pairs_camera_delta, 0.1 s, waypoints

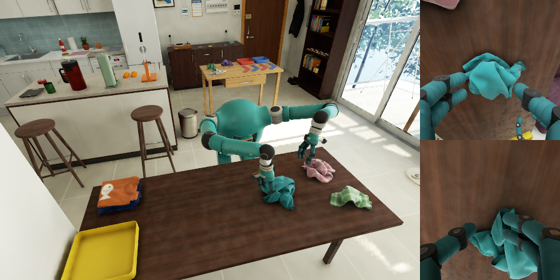R 280 247 1061, 15 83 54, -37 -46 81, 33, tips 0 -26 145, 12 24 147, -12 24 146. L 514 100 1170, -24 93 28, 2 30 -95, 60, tips 0 39 145, 12 -38 146, -12 -37 146. Base. Camera 959, -5 -82 -58

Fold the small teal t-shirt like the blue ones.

R: position x=+1 y=+1 z=+1 rotation rx=+0.1 ry=+0.2 rz=+0.1 grip=+1 thumb thumb_x=+0 thumb_y=-1 thumb_z=+0 index index_x=+0 index_y=+1 index_z=+0 middle middle_x=+0 middle_y=+1 middle_z=+0 | L: position x=+1 y=+0 z=+0 rotation rx=+0.2 ry=-0.2 rz=-0.1 thumb thumb_x=+0 thumb_y=+0 thumb_z=+0 index index_x=+0 index_y=+0 index_z=+0 middle middle_x=+0 middle_y=+0 middle_z=+0 | base forward=+12 left=+43 turn_left=+0.3
